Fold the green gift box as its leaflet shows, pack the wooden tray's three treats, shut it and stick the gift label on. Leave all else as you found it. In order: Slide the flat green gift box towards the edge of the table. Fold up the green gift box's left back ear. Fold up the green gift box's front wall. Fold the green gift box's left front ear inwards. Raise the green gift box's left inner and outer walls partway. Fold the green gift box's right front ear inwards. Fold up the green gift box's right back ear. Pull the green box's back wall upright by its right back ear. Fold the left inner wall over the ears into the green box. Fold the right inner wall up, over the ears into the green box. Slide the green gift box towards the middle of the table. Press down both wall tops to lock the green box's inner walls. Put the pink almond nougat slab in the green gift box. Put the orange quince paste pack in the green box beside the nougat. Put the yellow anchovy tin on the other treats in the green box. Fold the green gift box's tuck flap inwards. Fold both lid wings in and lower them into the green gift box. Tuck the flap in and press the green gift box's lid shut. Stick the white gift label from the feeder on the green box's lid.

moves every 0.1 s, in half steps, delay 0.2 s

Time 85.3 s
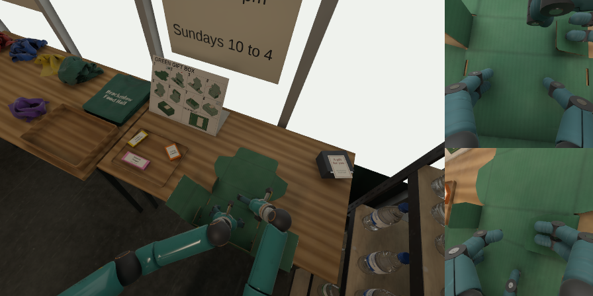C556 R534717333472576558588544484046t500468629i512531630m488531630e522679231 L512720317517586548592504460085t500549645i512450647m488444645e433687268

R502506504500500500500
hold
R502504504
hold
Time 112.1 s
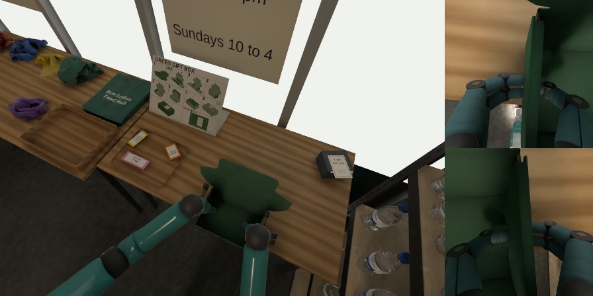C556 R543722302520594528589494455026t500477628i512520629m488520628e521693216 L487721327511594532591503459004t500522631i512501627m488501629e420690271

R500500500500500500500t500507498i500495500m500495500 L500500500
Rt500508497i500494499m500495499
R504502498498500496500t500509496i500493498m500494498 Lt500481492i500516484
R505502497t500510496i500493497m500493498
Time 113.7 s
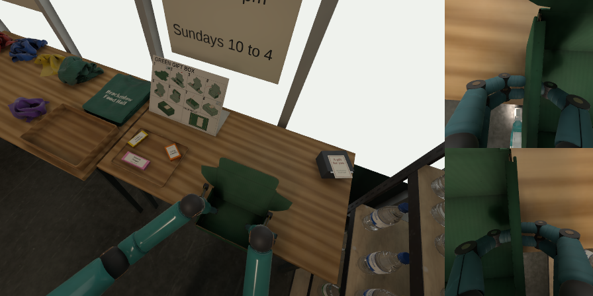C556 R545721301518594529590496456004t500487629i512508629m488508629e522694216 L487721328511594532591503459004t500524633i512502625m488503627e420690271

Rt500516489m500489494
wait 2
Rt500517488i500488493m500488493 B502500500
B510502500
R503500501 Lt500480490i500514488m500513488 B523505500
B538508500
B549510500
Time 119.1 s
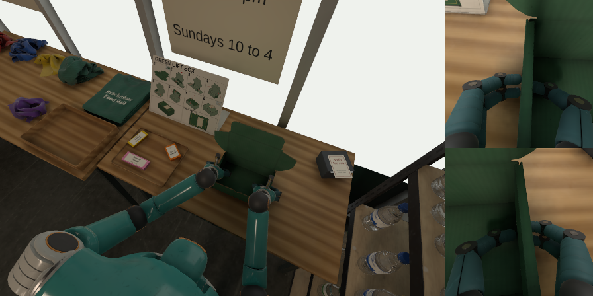C556 R557721347535576554588493453012t500487628i512516633m488516631e529704246 L502721372520577561592506462011t500524630i512496630m488496629e425699307

R501432502475494521500t500497501i500502500m500502500 L501432502469506504500t500496500e535458541
R500436500473494522500t500498500i500499500m500499500 L500436500465506506500t500494500e541454542
R499438503482490527500t500499500 L505438497470508497500e530460534
R494448505493488530500 L510448497473510486500
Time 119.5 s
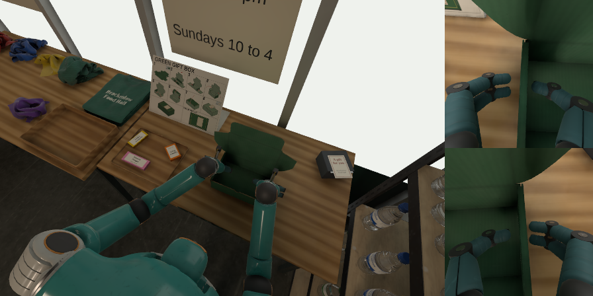C556 R557711347524585547590498457027t500479629i512523631m488523630e532698256 L502711372520585548591502459030t500527630i512480631m488480630e429693314

R481472511497490526500 L522474494480510486500
R469498515499494516500 L530500488486508489500
R477508511500498509500 L522510491
L509504496
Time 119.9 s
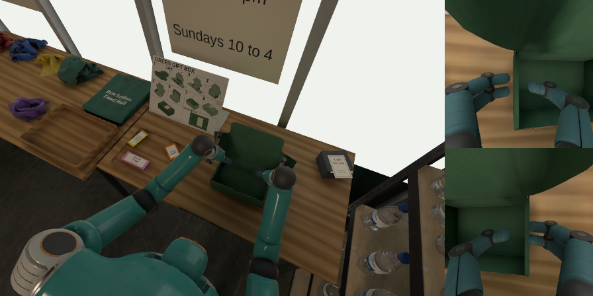C556 R554700348504591541592513463026t500478629i512522631m488522630e535689266 L505700371528591529588488454026t500522630i512479631m488479630e435686319

hold
hold
hold
R500504500
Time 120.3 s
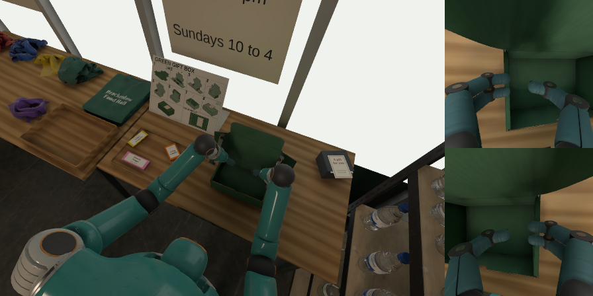C556 R551700350500591541592516464026t500478629i512521631m488522630e534689267 L508700369531591526587484453026t500522630i512479631m488479630e437686318

R500506500 L500504500
R500508500
hold
L500504500
hold
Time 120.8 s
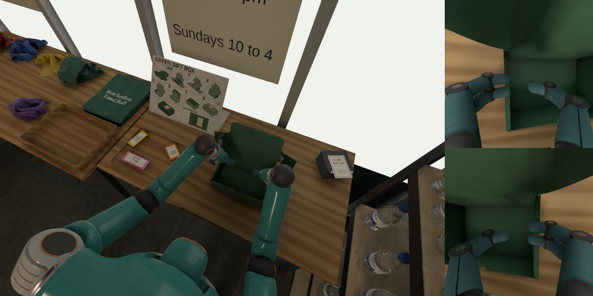C556 R551701350500591541592516464026t500478629i512521631m488522630e534689266 L508700369531591526587484453026t500522630i512479631m488479630e437686318

hold
R505510502500498500500 L507512496
R509520505 L513522494500498500500
R508524503 L509526496
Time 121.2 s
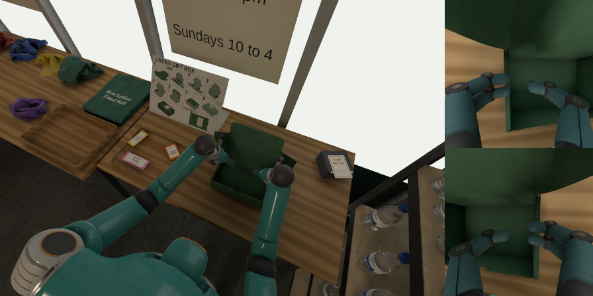C556 R551701350500591541592516465026t500478629i512521631m488522630e534689266 L508701369531591527587484453026t500522630i512479631m488479630e437686318

R504522503 L504522498
R500524500 L500522500
R498528501 L499528498m500499502
R498536501m500503504e504512489 L501534497m500498504
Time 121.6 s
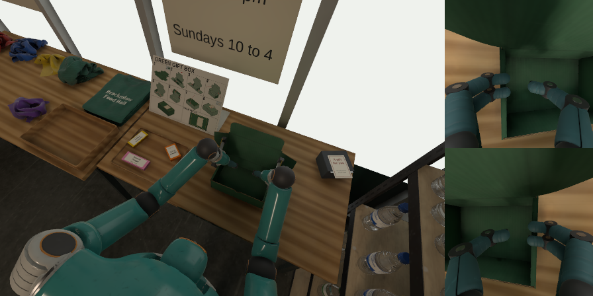C556 R553704351500591542592516465025t500478629i512521631m488519628e534690266 L510704369531591528587485454025t500522630i512479631m488480628e437687317

R497538499m500504506 L501538497m500496506
R496536500 L502536495
Rm500506509
Lm500492512
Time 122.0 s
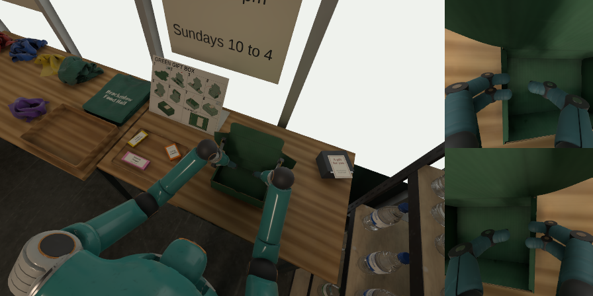C556 R553706351501591542593515465024t500478629i512521631m488517623e535690265 L509706369530591528587486453024t500522630i512479631m488483624e437687316

Rm500508512 Lm500491513
Rm500509513 Lm500489514
R491530500500500504500m500511514 Lm500488515
Rm500512515 L504532494m500487515
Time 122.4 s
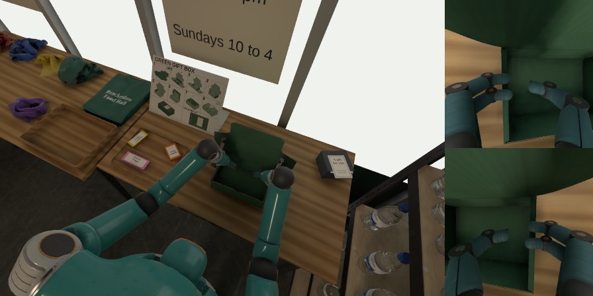C556 R554706351501591541593514465023t500478629i512521631m488516622e535690265 L509706369530591528587486453023t500522630i512479631m488484624e437687317

Rm500513515 Lm500486515
Rm500513515 Lm500485514
Rm500515515
R494532501 L503536496m500485513
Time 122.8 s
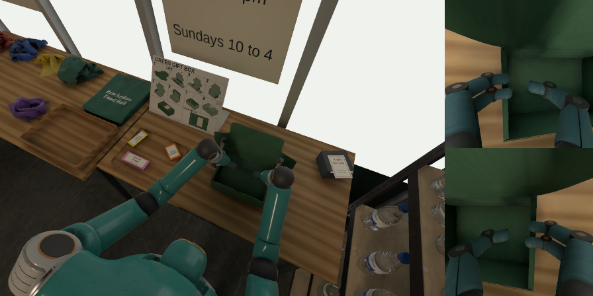C556 R553706351501591541593514466024t500478629i512521631m488516625e535690265 L509705369530591528587486453024t500522630i512479631m488483627e437687317

R494522501m500516514 L503524496
R494508501m500516513 L503508496m500484513
R496496502 L502496499m500484511
R502484499m500515509 L496486500499500494500
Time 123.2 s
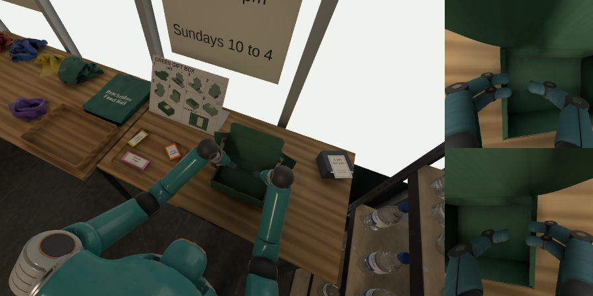C556 R553705351501592540593514466024t500478629i512521631m488518629e535690266 L509704369529592527587486453025t500522630i512479631m488481630e437687317

R515476481514498502500 L474478502507502488500m500487505
R528472462525496501500m500509502 L454472496515504481500m500491502
R532474451528494502500m500495495 L444470490518506478500m500505495e429536477
R530474452528492502500m500490492 L444474490516506479500m500510493e428532475
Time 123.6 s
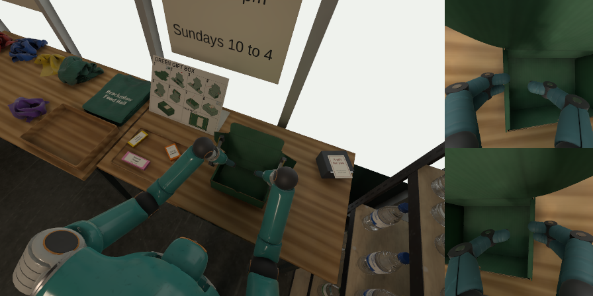C556 R555700348500589546593517467031t500478629i512521631m488532639e536691265 L506700369534589530586483452031t500522630i512479631m488468639e436689317

R531478454525494501500m500490493 L443480492517506480500m500510493
R530482456523494502500 L447480492516506483500
R517494472514496502500 L466492494508504489500m500503498
R506502490
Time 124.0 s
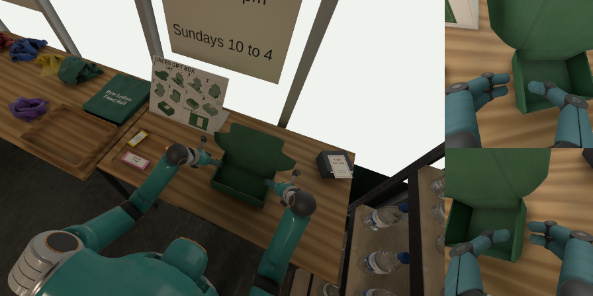C556 R561692338497578563594523476027t500478629i512521631m488523632e537697254 L494692367549577540580477445027t500522630i512479631m488477632e421696312

hold
hold
hold
hold
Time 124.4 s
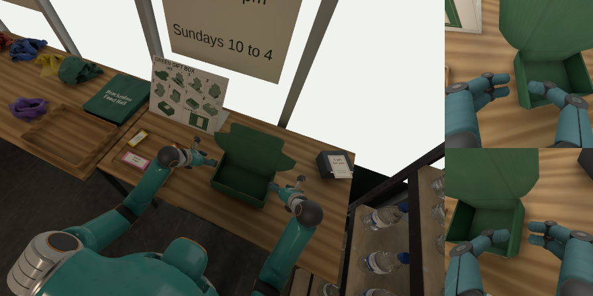C556 R563691336496575566595524478026t500478629i512521631m488522631e538699251 L492691367552575541579475444026t500522630i512479631m488479631e416698310

R498508501
L502510499
hold
R499506498
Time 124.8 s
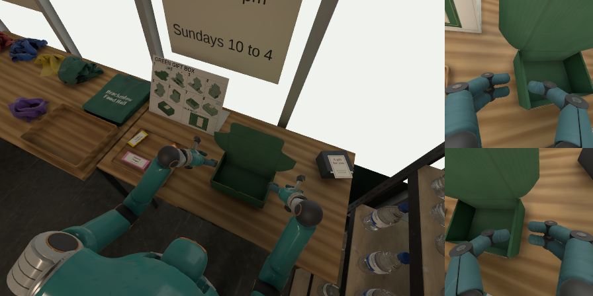C556 R563692336496575566595524478026t500478629i512521631m488522631e538699251 L492691366552575541579475444026t500522630i512479631m488479631e417698310

R499506498
hold
Lt500502502i500498502m500498502
Lt500513511i500487511m500487511
Lt500530517i500468517m500468517
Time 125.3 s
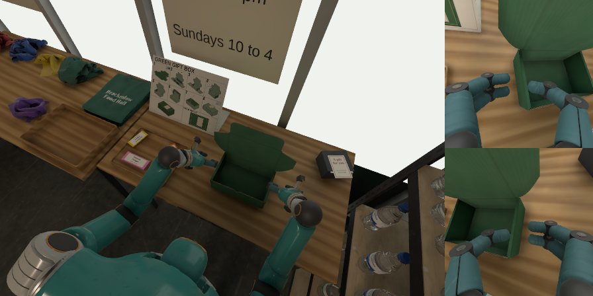C556 R562692336496575566595524478026t500478629i512521631m488522631e537700250 L492692366552575541579475444026t500522630i512479631m488479631e417698309

R500504500 Lt500542513i500459513m500460513
Lt500538505i500465505m500466505
hold
Lt500511498i500488498m500488498
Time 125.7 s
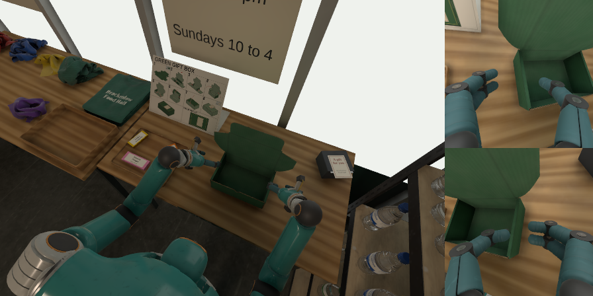C556 R562692336496575566594524478026t500478629i512521631m488522631e537700250 L492692366552575541579475444083t500550647i512450648m488450648e417698309

Lm500493499
hold
Rt500498503i500502502m500502502
Rt500487512i500513511m500512511
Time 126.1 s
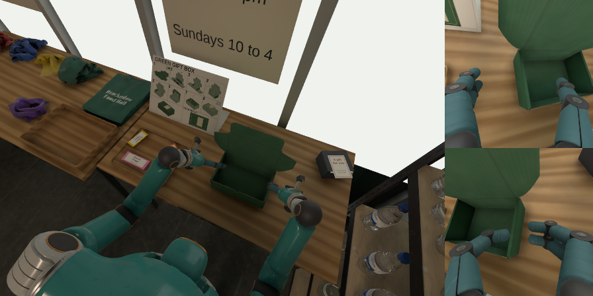C556 R562692336496575566594524478026t500478629i512521631m488522631e537700250 L492692366552575541579475444126t500574646i512428647m488428647e417698309

Rt500471517i500532517m500532517
Rt500455513i500540514m500540514
Rt500463505i500534505m500534505
Rt500476499
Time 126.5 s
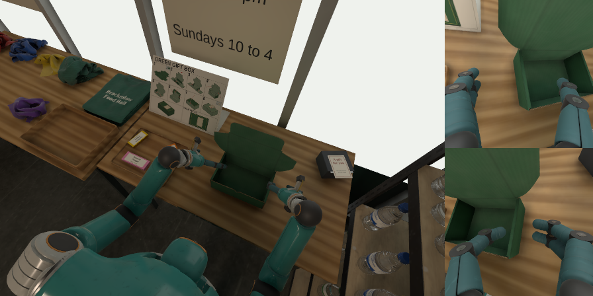C556 R562692336496575566594524478054t500465641i512535642m488536642e537700250 L492692366552575541579475444126t500575646i512427646m488426647e417698309

Rt500490498i500512498m500512498
hold
hold
R504498498500492487500t500508500i500491500m500491500 L457506508505518511500t500492500i500509500m500509500
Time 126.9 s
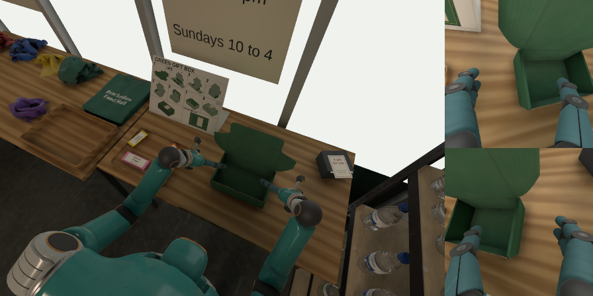C556 R562692336496575566594524478126t500426646i512570647m488570648e537700250 L492692366552575540579475444126t500575646i512427646m488426647e417698309

R505496497501486475500t500512500i500488500m500488500 L414510515511536522500t500488500i500512500m500512500
R505494497499482471500t500511499i500489499m500489499 L393510519511544526500t500489500i500512500m500511500
R505494497498482470500t500508499i500490499m500490499 L395512518510546526500t500492499i500511499m500510499
R509494496500482469500t500506500i500489500m500489500 L400512518510544524500t500493500i500511500m500510500
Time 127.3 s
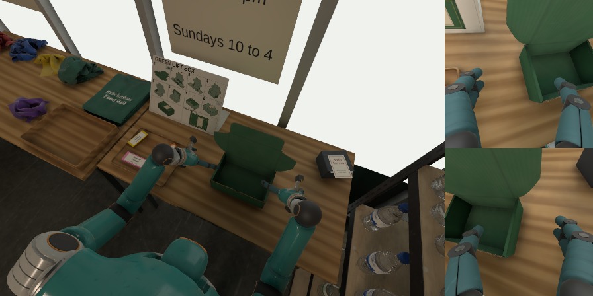C556 R563692336499575566597516483115t500432646i512565647m488565647e539700249 L483693368551577537573484433116t500568646i512435647m488434647e408697311

R509496496499482471500t500506500i500487500m500488500 L400512518510544524500t500494500i500505500m500511500
R507496496499482471500t500506500i500487500m500488500 L398512519510544526500t500494500i500506500m500504500
R505494497499482471500t500507500i500488500m500488500 L398512519511544526500t500493500m500504500
R507496496499482471500t500508500i500488500m500488500 L400512518510544526500t500501500
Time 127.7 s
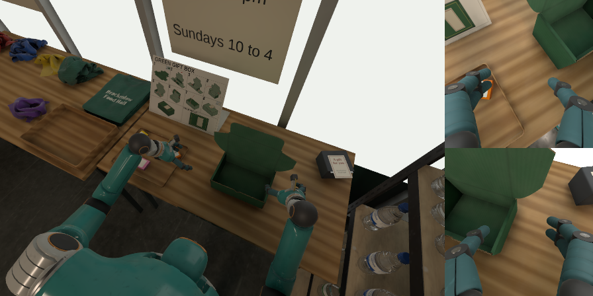C556 R565690335507575566600493497093t500442646i512552647m488552647e545699246 L461696371547584527548501412094t500558646i512447647m488447647e389691314

R507494496501482470500t500509500i500495500m500489500 L401510517510544526500t500490501i500512500m500512500
R507494496500482469500t500509500i500495500m500495500 L400512518510544526500t500497500i500501501m500501500
R507494496498482470500t500509500i500496500m500496500 L400512518510544526500t500496500i500502501m500502500
R509496496499482471500t500509500 L400512518510544526500t500501499i500495500m500496500
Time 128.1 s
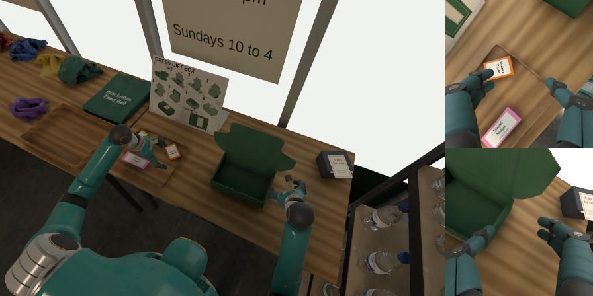C556 R566689334515573567595471510070t500451646i512538646m488538647e550699243 L439698375539590520515515402083t500553646i512453646m488452647e373682314

R509496496499482471500t500500499i500499500 L400512518510544526500
R507496496499482471500t500507499i500492499m500493499 L401512517510544526500
R507494496501482470500t500503500i500499500m500499500e532492478 L408510516512540525500
R507494496501482470500t500508499i500495499m500496499 L443506510508526516500
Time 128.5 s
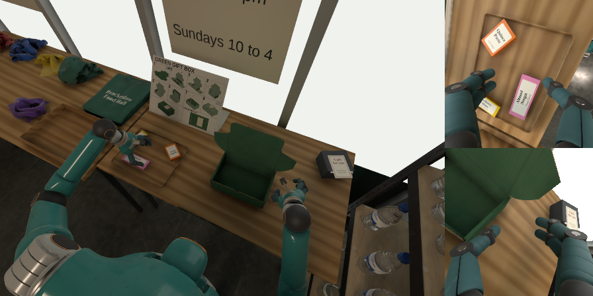C556 R568687334522569569584451523057t500460646i512535647m488535647e555698239 L417701379527595517479523405080t500550646i512452647m488452647e361673312

R507494496499482471500t500501500i500503500m500503500 L479502503
R510494497499484471500
R509496496499482471500i500503501
R507496496501482470500
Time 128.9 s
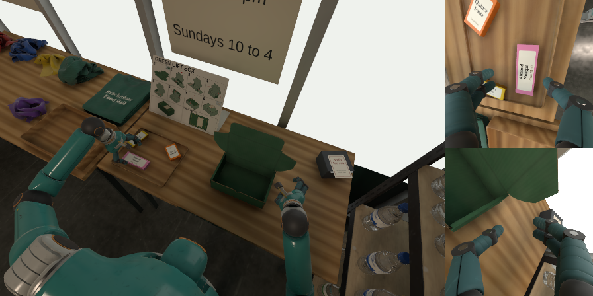C556 R570686333527564572567434533048t500466645i512531646m488531646e562696234 L403703381520596518458524412081t500550645i512451647m488452647e355668310

R507494496501482470500
R509494496498482470500
R509496496498482470500
R507496496499482471500
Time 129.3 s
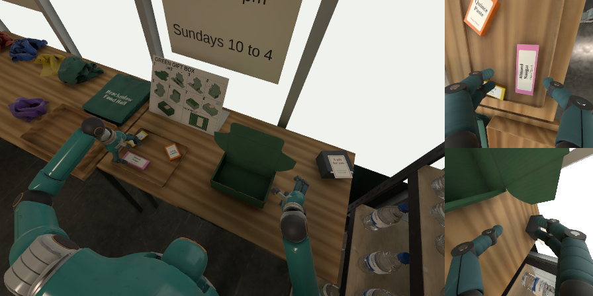C556 R572684332531557576546421541053t500464645i512535647m488534646e567695229 L403703381519597518459524412081t500550645i512451647m488452647e355668310

R507496496500484473500
R505496497501490484500
hold
hold
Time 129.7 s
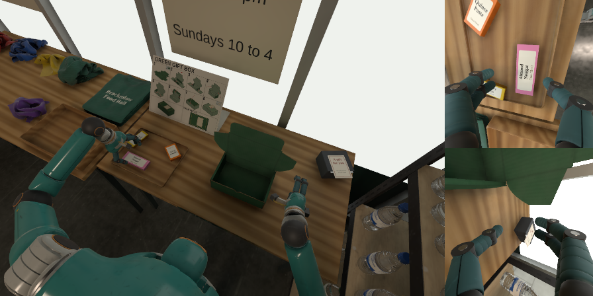C556 R573683332533551580522414546053t500464645i512535647m488534646e572692224 L404703381519597518459524412081t500550645i512451647m488452647e355668310

R500500500500500500500
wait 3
R501496502 L500496500
R501494502 L500494500
hold
hold
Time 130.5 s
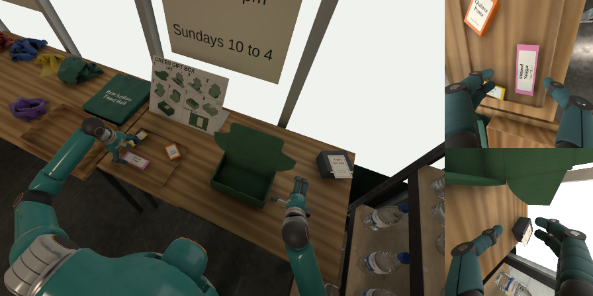C556 R574682332533550580519413546053t500464645i512535647m488534646e573691223 L404702381519597518459524412081t500550645i512451647m488452647e355668310

L498522501487500506500t500497500i500501500m500501500
L498544501477500511500t500494500i500505500m500504500
L498550501472502511500
L500546500474502511500t500497500i500505500m500504500
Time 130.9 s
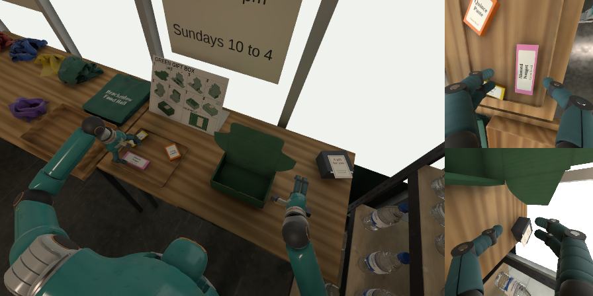C556 R574682332533550580519413546053t500464645i512535647m488534646e573691223 L403704381518597514458521412081t500549645i512451647m488452647e356667312

L500542500482500509500m500503500
L500538500t500501500
L500536500498500501500t500490499i500509499m500509499
L500530500t500496500i500503500m500502500
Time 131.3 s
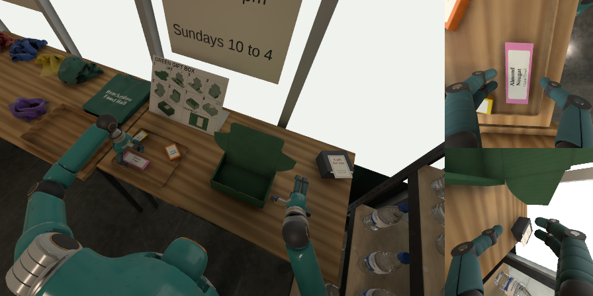C556 R574682332533550580519413546053t500464645i512535647m488534646e573691223 L403714381510599496457501410071t500545645i512456647m488456647e362668318

L500518500t500501500i500499500m500499500
hold
Lt500503500
hold
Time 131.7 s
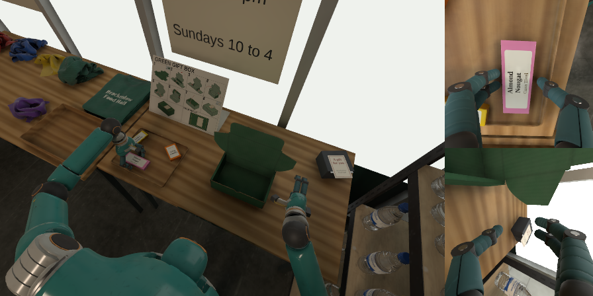C556 R574682332533550580519413546053t500464645i512535647m488534646e573691223 L403720381510599495456500410063t500540645i512460647m488460647e363670317

Lt500496500i500504500m500504500
Lt500495500i500505500m500505500
Lt500495500i500505500m500505500
Lt500495500i500505500m500505500
Lt500495500i500505500m500505500
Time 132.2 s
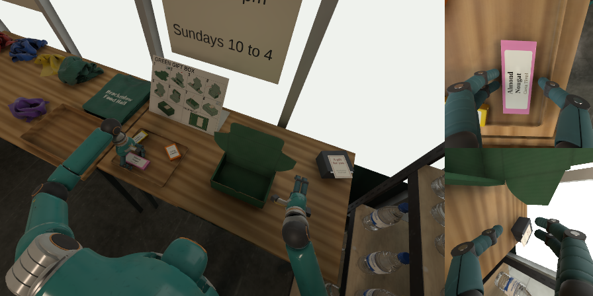C556 R574682332533550580519413546053t500464645i512535647m488534646e573691223 L403720381510599495457500410062t500540645i512461647m488461647e363670317

Lt500495500i500505500m500505500
Lt500495500i500505500m500505500
Lt500495500i500505500m500505500
Lt500495500i500505500m500505500
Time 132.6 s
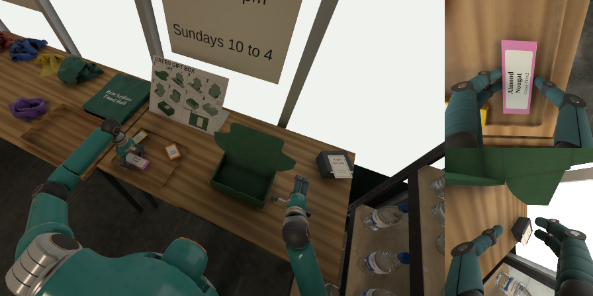C556 R574682332533550580519413546053t500464645i512535647m488534646e573691223 L403720381510599496457500410052t500535645i512466647m488466647e363670317

Lt500498500i500502500m500502500
Lt500495499i500504499m500504499
Lt500491497i500506498m500506498
L500496500m500507498
L500472500t500490498i500507499m500508499
L500448500
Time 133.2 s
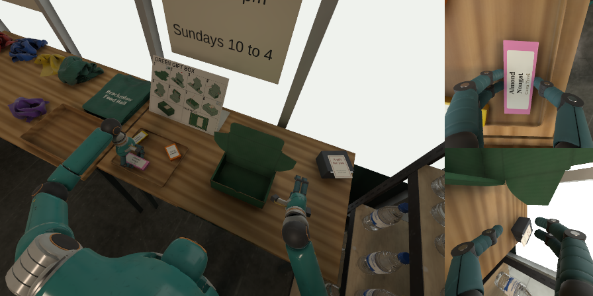C556 R574682332533550580519413546053t500464645i512535647m488534646e573691223 L403720381510599495457500410045t500531645i512469646m488469647e363670317

L500458500e491476509
L500484500
hold
hold
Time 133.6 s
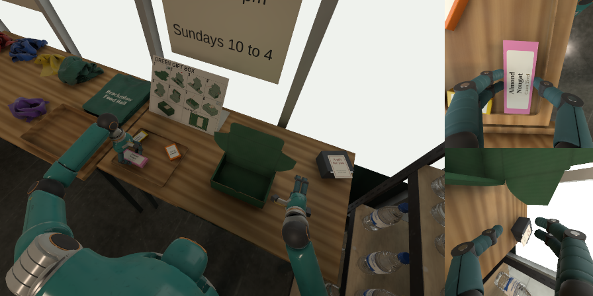C556 R574682332533550580519413546053t500464645i512535647m488534646e573691223 L403712381509599496456500410044t500531645i512469647m488469647e362667319

L524468495501488497500e495478507
L551438491502476495500e491460513
L565432488504470494500e495462518
L568452485501470493500e508486516
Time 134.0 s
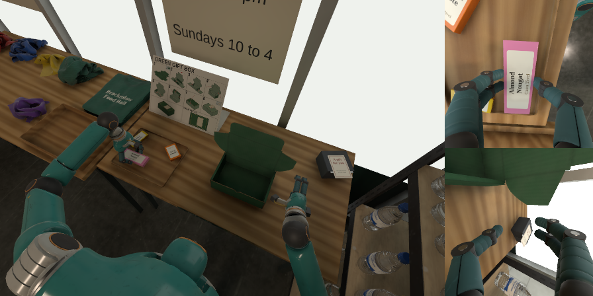C556 R574682332533550580519413546053t500464645i512535647m488534646e573691223 L407708380511599497462501408044t500531645i512469647m488469647e361665319

L573464486503470492500e517498516
L577470489503470492500e520492519
L581478489503470492500e527498523
L586482489503470492500e538510524
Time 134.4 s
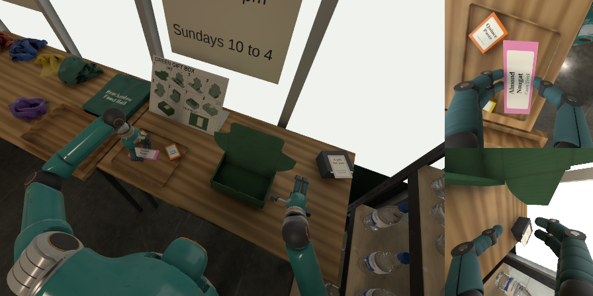C556 R574682332533550580519413546053t500464645i512535647m488534646e573691223 L422698378516599502484505401044t500531645i512469647m488469647e363660323

L590484489503470492500
L591482491503470492500
L592488488502470490500
L594488487503470492500
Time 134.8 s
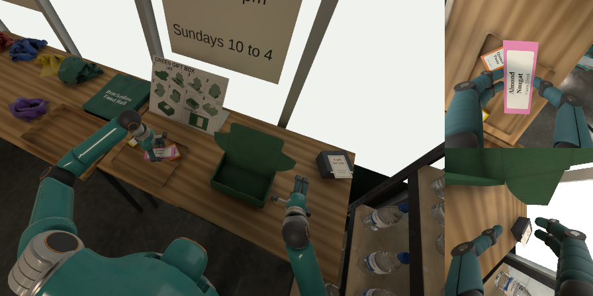C556 R574682332533550580519413546053t500464645i512535647m488534646e573691223 L441694375520598508506507400044t500531645i512469647m488469647e371661328

L594488487503472492500
L596490487503472492500e560496526
L594492483503470492500e561492524
L591494482503470492500e569504518
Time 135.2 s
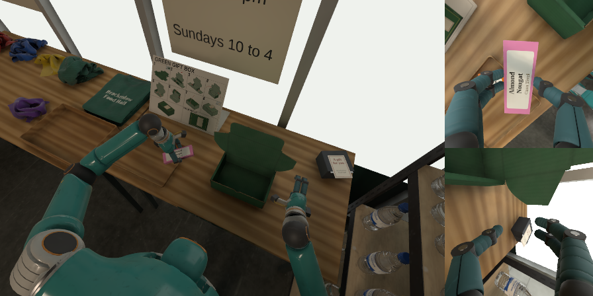C556 R574682332533550580519413546053t500464645i512535647m488534646e573691223 L461691373523596514528507404044t500531645i512469647m488469647e384665333

L590498478503470492500
L591500476503470492500
L592498470503470492500
L596500464503470492500
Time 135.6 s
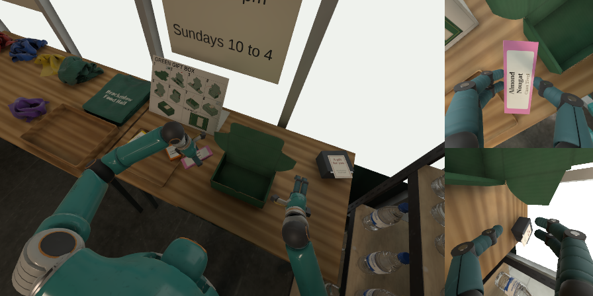C556 R574682332533550580519413546053t500464645i512535647m488534646e573691223 L481691369524595521549507413044t500531645i512469647m488469647e399666337

L601502460503470492500
L603502456503470492500
L601502455503472492500e597498484
L597502457503472492500
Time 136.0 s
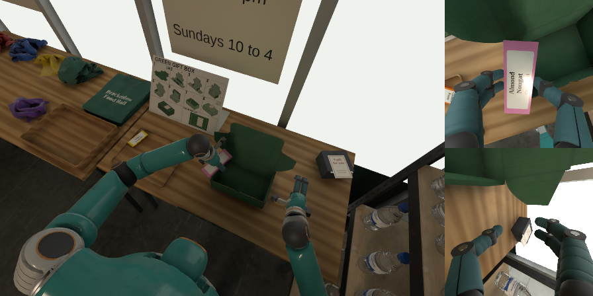C556 R574682332533550580519413546053t500464645i512535647m488534646e573691223 L502691361523593528568505427044t500531645i512469647m488469647e419669337

L592504461503470492500
L583506466503470492500
L569504473503472492500
L558508483501472493500
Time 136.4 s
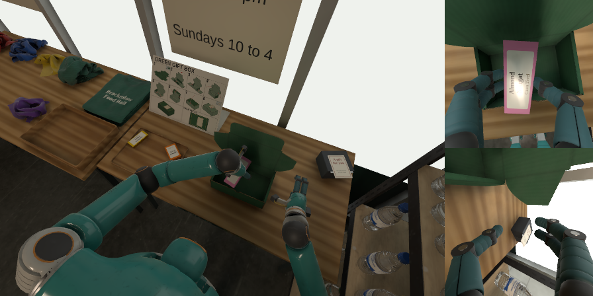C556 R574682332533550580519413546053t500464645i512535647m488534646e573691223 L523691352521591535582503444044t500531645i512469647m488469647e440668332

L547520495493480499500
L535536503483490506500
L525552506476498510500
L519564506474500510500
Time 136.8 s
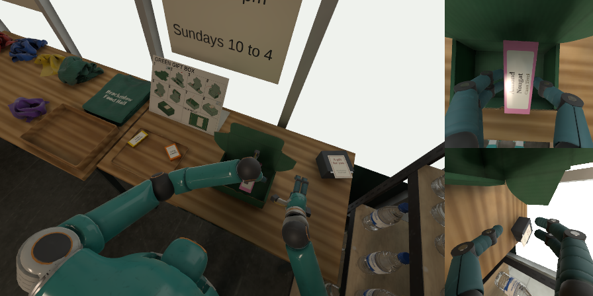C556 R574682332533550580519413546053t500464645i512535647m488534646e573691223 L535695349516592536591500459044t500531645i512469647m488469647e453667325

L512560505481500507500
L504550505491500504500
L502542504495502503500
L502540504495500503500
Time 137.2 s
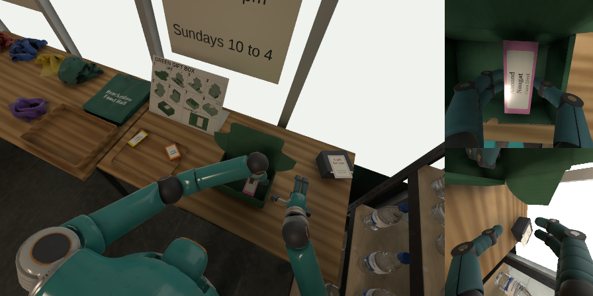C556 R574682332533550580519413546053t500464645i512535647m488534646e573691223 L538708350509597521591500459044t500531645i512469647m488469647e461664321

L502538504492500502500
L501534502493500504500
L499528503495500503500
L499522503495500503500
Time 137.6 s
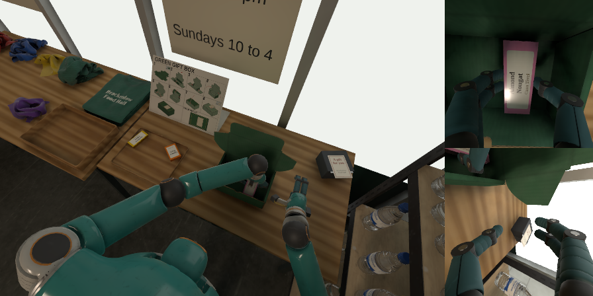C556 R574682332533550580519413546053t500464645i512535647m488534646e573691223 L539717351507599516591500459044t500531645i512469647m488469647e463665319

L498514501
hold
hold
L500504500t500493499i500506499m500506499
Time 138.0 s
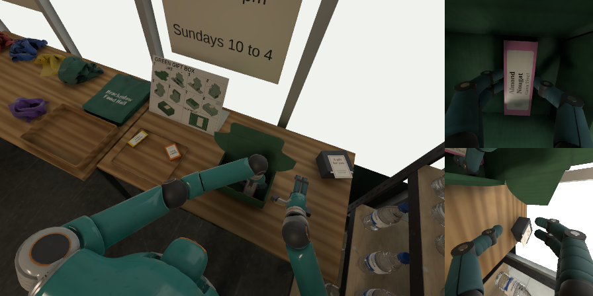C556 R574682332533550580519413546053t500464645i512535647m488534646e573691223 L538720351505599513591500459044t500531645i512469647m488470647e465663318

Lt500497500i500502500m500502500
Lt500501500i500499500m500499500
Lt500502500i500498500m500498500
Lt500503500i500497500m500496501
Lt500503500i500496500m500495501
Lt500503500
